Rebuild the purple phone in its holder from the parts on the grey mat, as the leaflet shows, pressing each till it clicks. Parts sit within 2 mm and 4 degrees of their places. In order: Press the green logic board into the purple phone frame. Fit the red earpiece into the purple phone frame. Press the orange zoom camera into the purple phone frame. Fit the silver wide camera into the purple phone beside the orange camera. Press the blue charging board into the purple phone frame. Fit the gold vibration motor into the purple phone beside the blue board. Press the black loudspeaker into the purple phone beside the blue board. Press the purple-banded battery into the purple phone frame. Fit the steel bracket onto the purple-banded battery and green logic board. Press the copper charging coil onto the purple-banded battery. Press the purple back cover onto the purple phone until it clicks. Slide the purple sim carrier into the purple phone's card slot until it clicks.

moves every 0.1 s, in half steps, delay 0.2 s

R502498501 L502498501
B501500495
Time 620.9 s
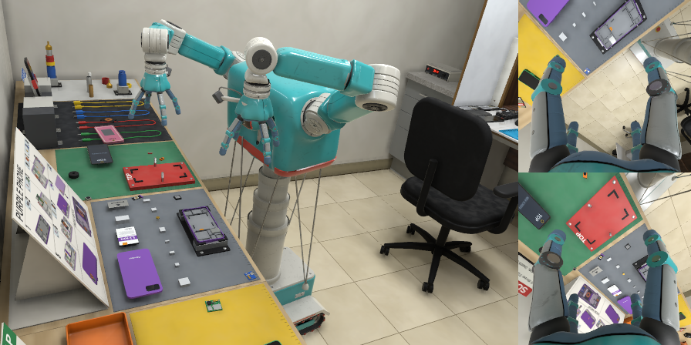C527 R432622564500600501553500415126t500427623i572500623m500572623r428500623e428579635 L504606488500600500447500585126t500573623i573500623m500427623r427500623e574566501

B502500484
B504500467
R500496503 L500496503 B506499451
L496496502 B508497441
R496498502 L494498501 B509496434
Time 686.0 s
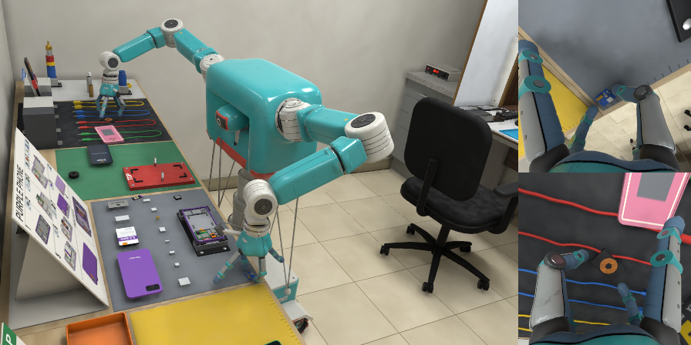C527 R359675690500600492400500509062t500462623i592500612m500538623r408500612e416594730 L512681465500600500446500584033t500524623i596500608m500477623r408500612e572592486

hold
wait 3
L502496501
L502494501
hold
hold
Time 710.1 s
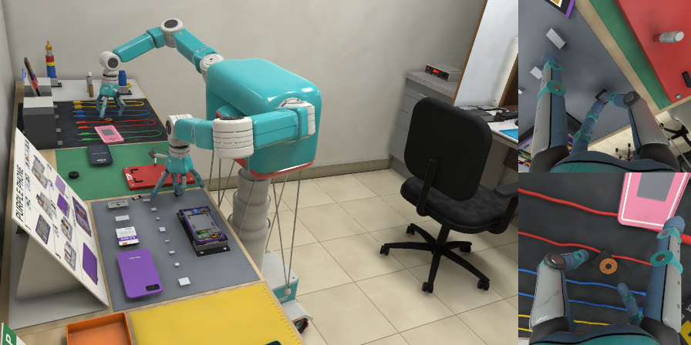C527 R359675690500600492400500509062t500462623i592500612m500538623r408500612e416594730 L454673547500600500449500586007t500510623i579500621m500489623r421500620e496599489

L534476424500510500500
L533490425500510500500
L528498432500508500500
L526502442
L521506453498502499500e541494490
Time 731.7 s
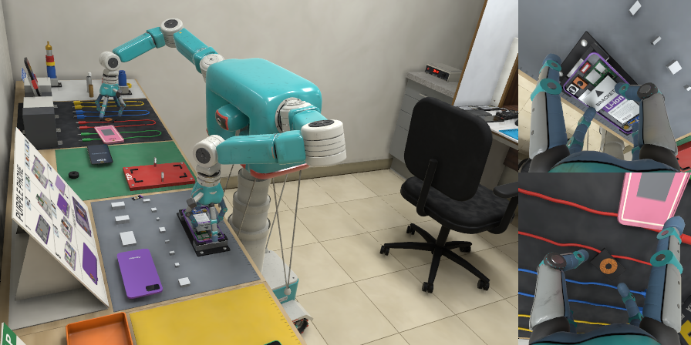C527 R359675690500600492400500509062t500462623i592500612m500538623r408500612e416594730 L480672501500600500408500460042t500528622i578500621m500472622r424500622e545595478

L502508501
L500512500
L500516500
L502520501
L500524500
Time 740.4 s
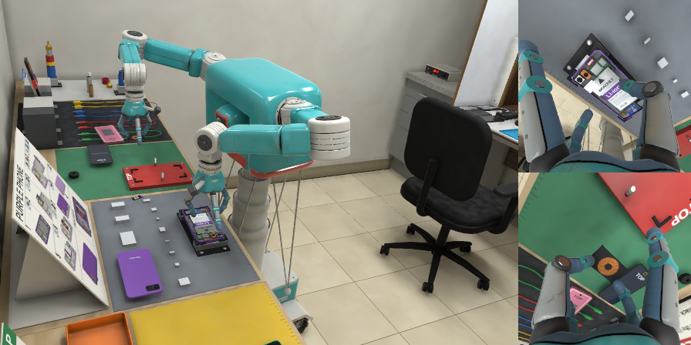C527 R405660607500600500410500457042t500472622i576500622m500527622r415500617e387599676 L482663501500600500409500459057t500535623i596500608m500465623r408500612e550592480

B498502538
B497503544
R501498498 L502498501 B497504550
B497506556
R501498498 L501498498 B497508561
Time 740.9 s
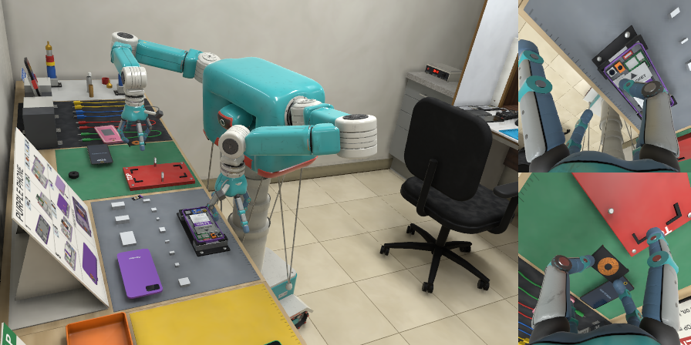C527 R409660594500600500417500445042t500472622i576500622m500527622r415500617e380599660 L499662500500600500416500446057t500535623i596500608m500465623r408500612e569592488

B496509567
R500498500 L502498501 B496511573
B496513580
B497515585
R501498498500498500500 L501498498 B498517588
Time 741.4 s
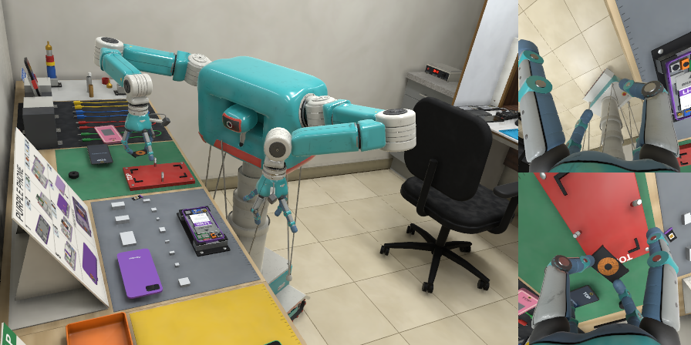C527 R418660574500600500431500427042t500472622i576500622m500527622r415500617e375599631 L528662503500600500430500428057t500535623i596500608m500465623r408500612e598592508

B499520590
B499522587
B498525584
B497528581
B497530585
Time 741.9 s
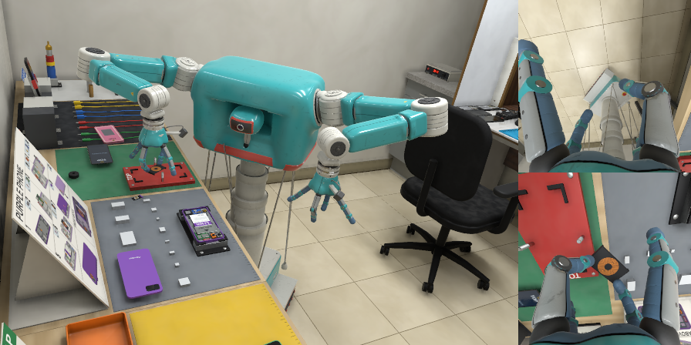C527 R437660549500600500458500409042t500472622i576500622m500527622r415500617e378599590 L563662516500600500456500410057t500535623i596500608m500465623r408500612e628592543

B497533586
B497535580
B497538573
B497541567
B496544563
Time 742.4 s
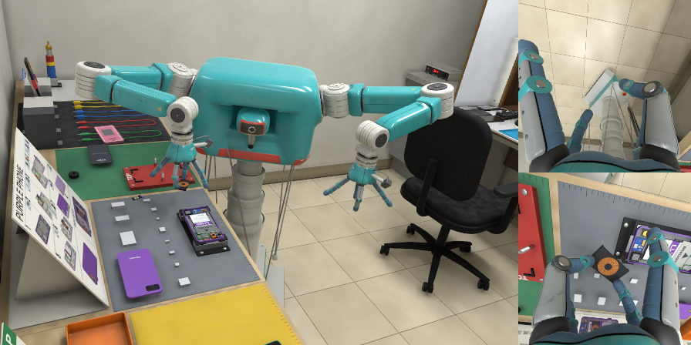C527 R462660530500600500489500401042t500472622i576500622m500527622r415500617e393599550 L592662538500600500486500401057t500535623i596500608m500465623r408500612e646592584

B496546561
B496548560
B496550555
B496553543
R497498500500502500500 B496555535
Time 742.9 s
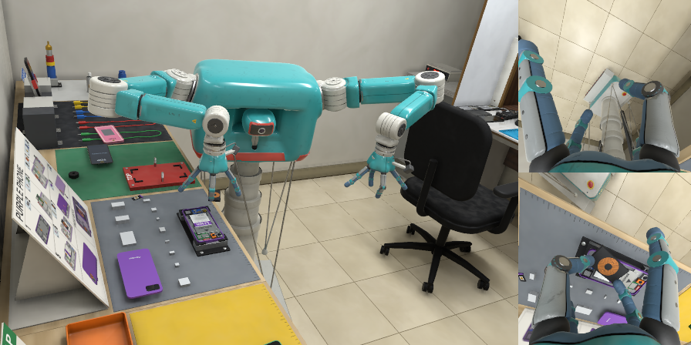C527 R485660520500600500514500401042t500472622i576500622m500527622r415500617e414599523 L609662560500600500511500401057t500535623i596500608m500465623r408500612e650592618

B495557532
B495559525
L498498499 B495560524
B495561520
B496563504
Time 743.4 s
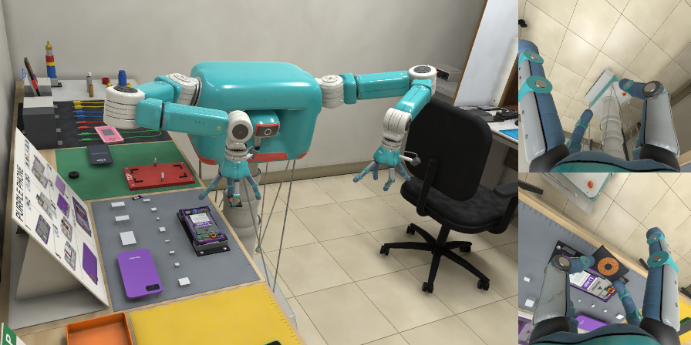C527 R499660516500600500527500404042t500472622i576500622m500527622r415500617e427599509 L616662573500600500525500403057t500535623i596500608m500465623r408500612e648592636

L497496498
B500563501
B508562507
B521562495
R500502493 B532561482
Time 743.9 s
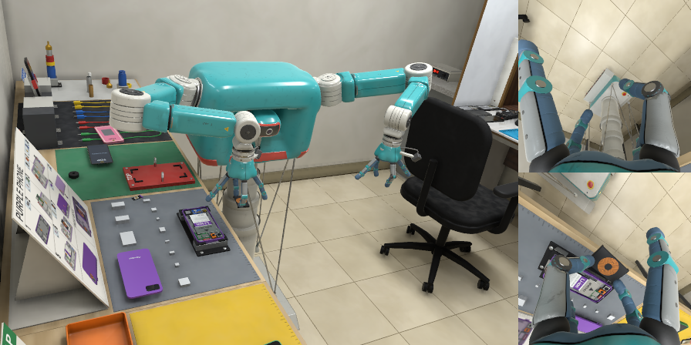C527 R504659515500600499530499405042t500472623i576500622m500527622r415500617e433599504 L619662576500600499529499404057t500535623i596500608m500465623r408500612e649592639

B540560479
B548559478
R500496503 B555558477
B561557477
L500498497 B566555477
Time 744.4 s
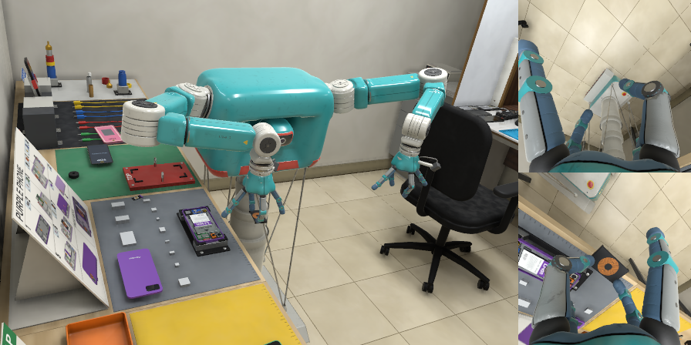C527 R515660493500600499531500405042t500472623i576500622m500527622r415500617e444599483 L630662555500600500529500404057t500535623i596500608m500465623r408500612e659592619

B568554477
B569553477
L499498502 B569552476
B565551476
B561550476
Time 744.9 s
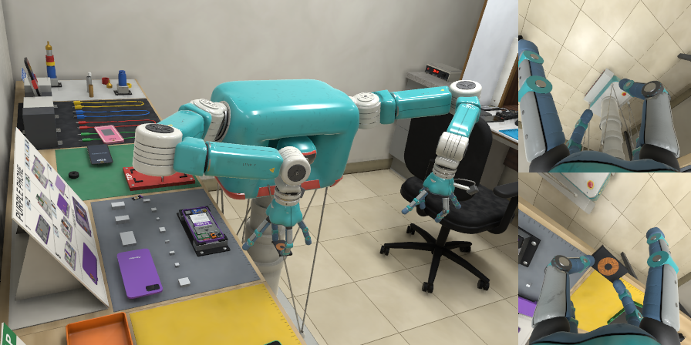C527 R530660460500600500531500405042t500472623i576500622m500527622r415500617e459599450 L645662522500600500529500404057t500535623i596500608m500465623r408500612e675592586

B555549476
B549548476
B539547476
B530547476
R497496505 B520547476
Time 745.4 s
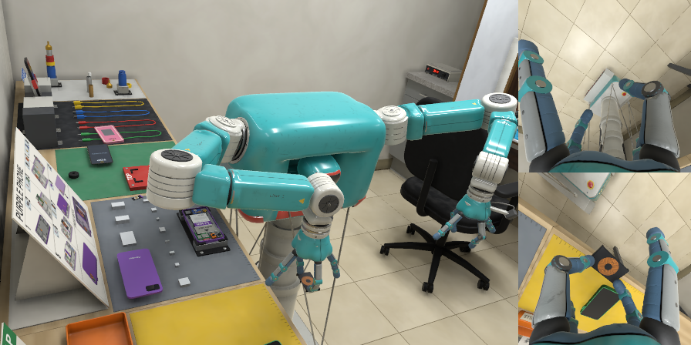C527 R543660435500600500531500405042t500472623i576500622m500527622r415500617e471599425 L657663497500600500529500404057t500535623i596500608m500465623r408500612e687592562

B510547476
B503547473
L496496502 B500546473
B499544486
B499543486
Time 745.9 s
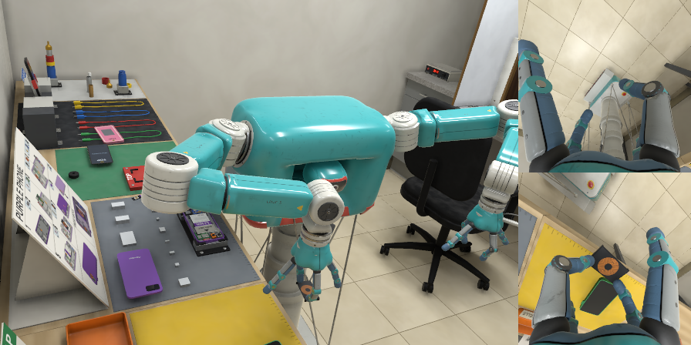C527 R537660432500600500524500403042t500472623i576500622m500527622r415500617e466599427 L656662485500600500522500403057t500535623i596500608m500465623r408500612e690592547

B499543471
B499542463
R497498500 B498540461
B497539449
B497538444
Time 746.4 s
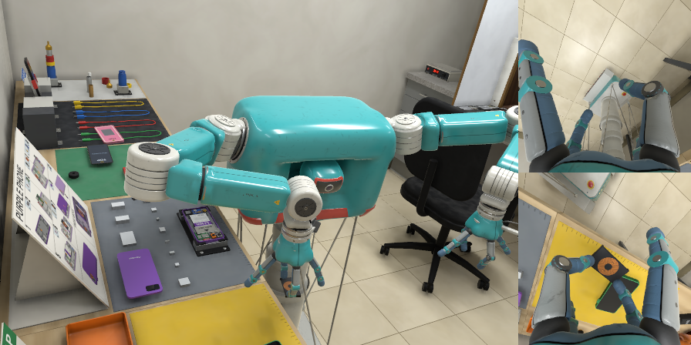C527 R528660434500600500514500401042t500472623i576500622m500527622r415500617e456599436 L651662475500600500512500401057t500535623i596500608m500465623r408500612e691592533

R497498500 B496535447
L503500500 B496533437
L497498498 B495531428
B494529427
B494526427
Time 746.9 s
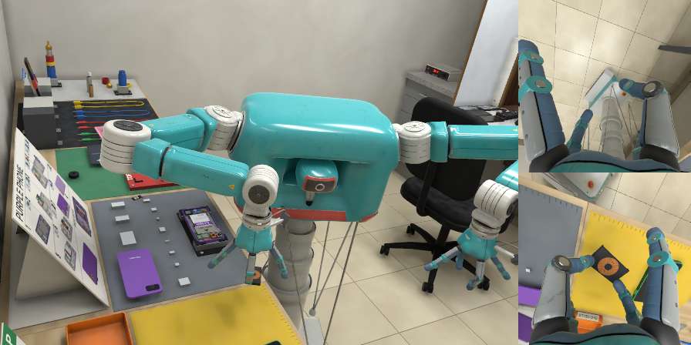C527 R504660443500600500490500400042t500472623i576500622m500527622r415500617e436599463 L634662453500600500488500401057t500535623i596500608m500465623r408500612e688592500

B495522430
R500498500 L500498500 B496520424
R497498500 B496518417
B497515416
B498511419
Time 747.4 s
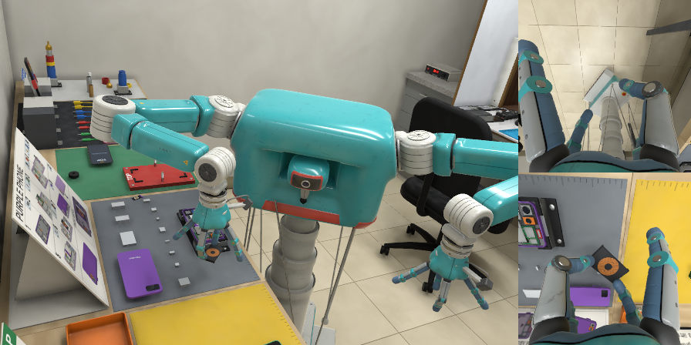C527 R481660462500600500462500408042t500472623i576500622m500527622r415500617e421599501 L608662434500600500460500408057t500535623i596500608m500465623r408500612e673592463

B498509417
L497498500 B498507415
R499498502 B500503421
B501501425
B501499425
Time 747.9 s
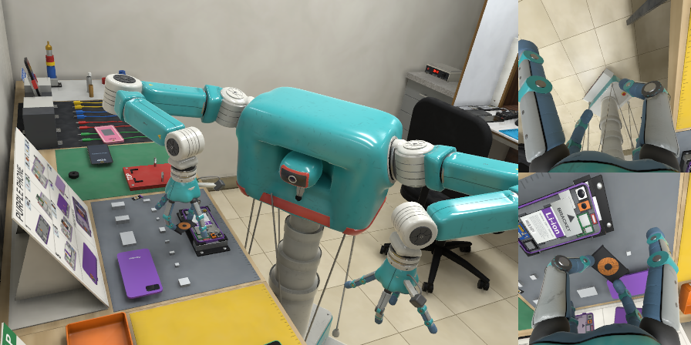C527 R463660486500600500437500423042t500472623i576500622m500527622r415500617e417599541 L577662422500600500435500424057t500535623i596500608m500465623r408500612e647592431

B501496430
L502498501 B502494437
B502492442
B501490447
B501488455
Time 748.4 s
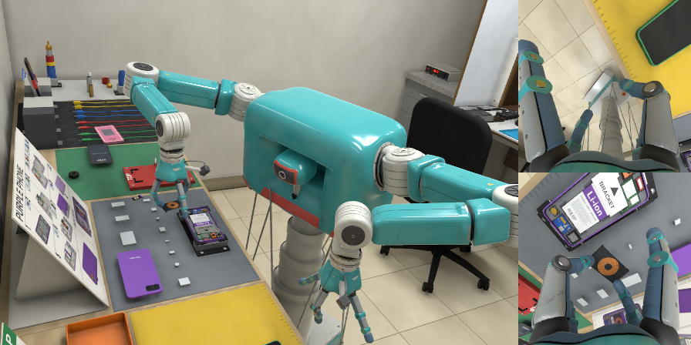C527 R454660509500600500419500441042t500472623i576500622m500527622r415500617e422599573 L548662419500600500418500442057t500535623i596500608m500465623r408500612e618592410

B501486463
B500484471
B499483479
R503496500 L504496501 B498482485
B497481491
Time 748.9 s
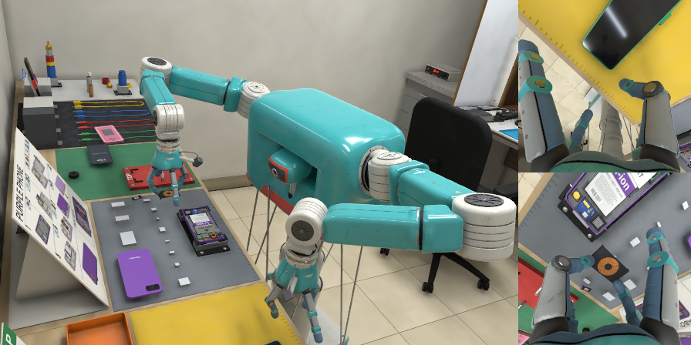C527 R450660521500600500412500453042t500472623i576500622m500527622r415500617e428599590 L530663419500600500411500454057t500535623i596500608m500465623r408500612e599592400

hold
hold
L502498501
hold
hold
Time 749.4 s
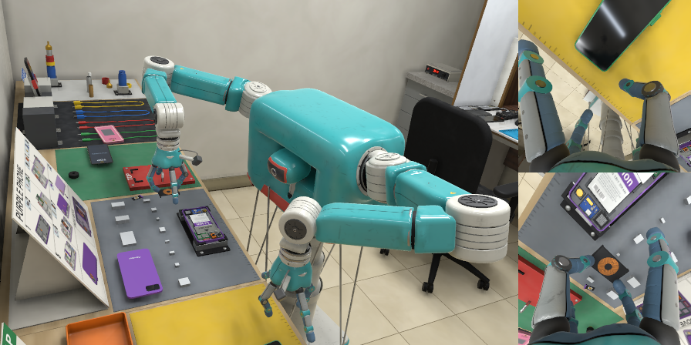C527 R449660522500600500411500454042t500472623i576500622m500527622r415500617e428599591 L529662419500600500410500455057t500535623i596500608m500465623r408500612e597592400

hold
hold
hold
hold
R515500496 B500500500
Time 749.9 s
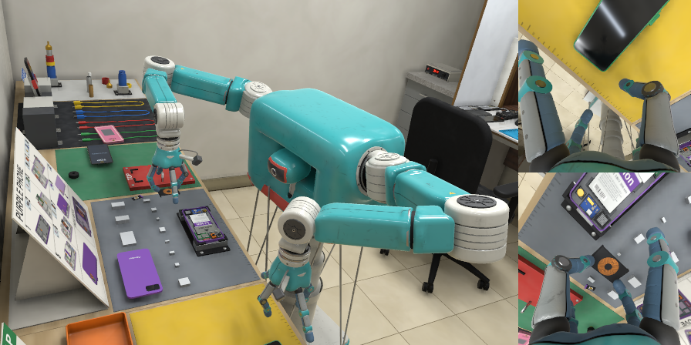C527 R449660522500600500411500454042t500472623i576500622m500527622r415500617e429599591 L529662419500600500410500456057t500535623i596500608m500465623r408500612e597592400

R531504490
R549510479500502500500
R570512474500504500500
R576514473500506500500
R567518471498506499500
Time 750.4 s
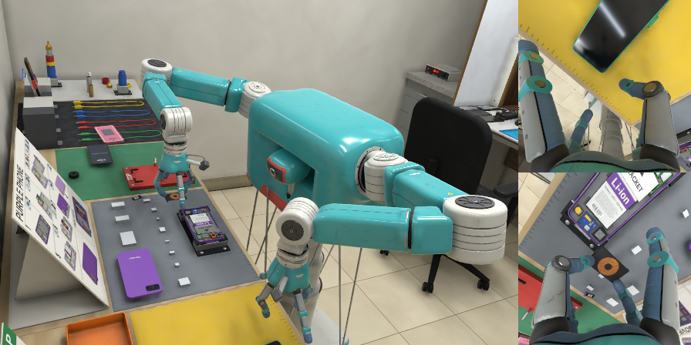C527 R459662518500600500410500455042t500472623i576500622m500527622r415500617e428600583 L529662419500600500410500456057t500535623i596500608m500465623r408500612e597592399

R555516478
R546514483
R530512489
R516512494
R508506499
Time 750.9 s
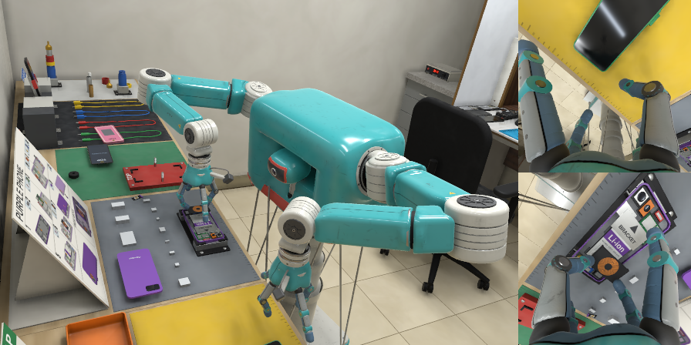C527 R473667513500600500409500458042t500472623i576500622m500527622r415500617e430604570 L529662419500600500410500456057t500535623i596500608m500465623r408500612e597592400

hold
hold
hold
hold
R500500500
